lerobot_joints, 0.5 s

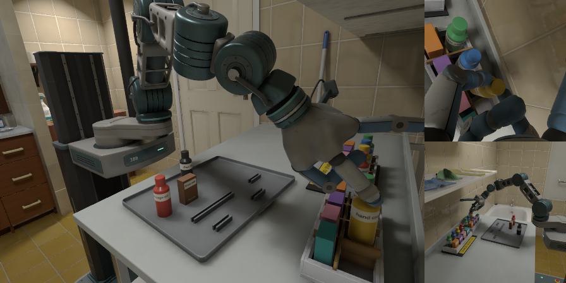R joints -20 46 43 78 -38 27 63, 796 -11 130, 58 34 -74, 49 -87 -1, 19, tips 0 -19 157, 126 0 136, 0 18 157, 24 0 99. Torso joints 590. Base. Camera 808 -384 315, -60 74 -30, 79 61 -6
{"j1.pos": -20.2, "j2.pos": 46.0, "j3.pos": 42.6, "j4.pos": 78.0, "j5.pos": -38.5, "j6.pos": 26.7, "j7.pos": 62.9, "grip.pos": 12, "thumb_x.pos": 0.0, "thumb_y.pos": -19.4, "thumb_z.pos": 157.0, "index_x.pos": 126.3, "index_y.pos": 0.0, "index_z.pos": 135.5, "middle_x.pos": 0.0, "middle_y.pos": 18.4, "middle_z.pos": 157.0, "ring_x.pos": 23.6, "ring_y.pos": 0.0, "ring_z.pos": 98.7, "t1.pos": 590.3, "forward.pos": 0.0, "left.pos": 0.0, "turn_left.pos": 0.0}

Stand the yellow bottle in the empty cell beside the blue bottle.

{"j1.pos": -20.6, "j2.pos": 46.4, "j3.pos": 45.8, "j4.pos": 79.5, "j5.pos": -37.2, "j6.pos": 22.9, "j7.pos": 59.7, "grip.pos": 3, "thumb_x.pos": 0.0, "thumb_y.pos": -17.1, "thumb_z.pos": 156.3, "index_x.pos": 127.2, "index_y.pos": 0.0, "index_z.pos": 135.1, "middle_x.pos": 0.0, "middle_y.pos": 13.4, "middle_z.pos": 155.3, "ring_x.pos": 23.5, "ring_y.pos": 0.0, "ring_z.pos": 98.7, "t1.pos": 590.4, "forward.pos": 0.2, "left.pos": 0.0, "turn_left.pos": 0.0}
